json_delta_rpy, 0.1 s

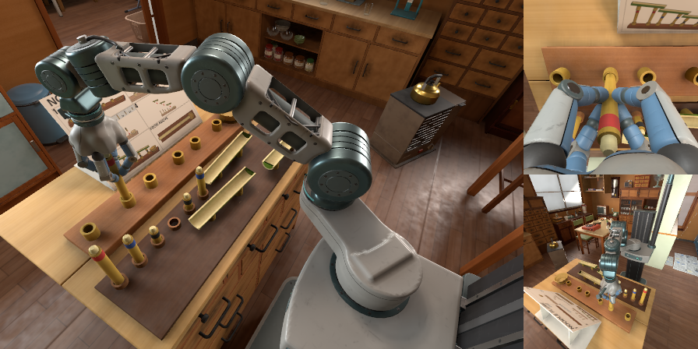R 684 96 164, 1 1 -100, -70 -72 -1, 15, tips 0 -17 156, 16 0 157, 0 17 156, -19 0 156. Base. Camera 153 318 694, 31 -59 -74, -85 -53 6

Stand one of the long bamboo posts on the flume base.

{"arm": {"position": {"x": -0.2, "y": 0.0, "z": -6.4}, "grip": 0.01}}
